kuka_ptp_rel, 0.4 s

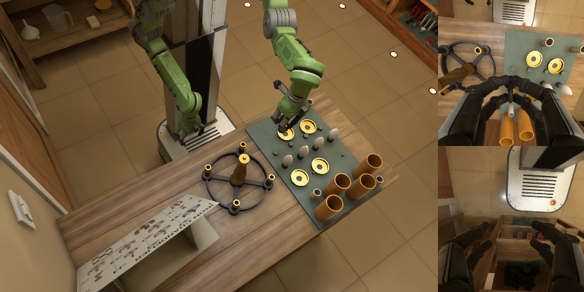R joints -9 -36 0 99 159 75 73, 172 -185 702, 0 0 -100, -8 100 0, 70, tips 18 -43 147, 18 43 147, -18 43 147, -18 -43 147. L joints -27 -8 81 42 114 154 54, 473 3 1078, 0 1 -100, -6 100 1, 1, tips 19 7 146, 18 -10 146, -18 -10 146, -18 9 146. Torso joints 829. Base. Camera 833 -576 2029, -36 31 -88, 53 84 8

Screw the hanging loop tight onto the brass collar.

R: PTP_REL {A1 0.00, A2 0.32, A3 -0.83, A4 0.70, A5 -0.08, A6 0.24, A7 -0.08}
R: GRIP(70.1)
L: PTP_REL {A1 -3.99, A2 9.71, A3 -0.26, A4 -10.29, A5 3.02, A6 -3.18, A7 23.04}
L: GRIP(0.0)
SET_torso({t1 -0.9})
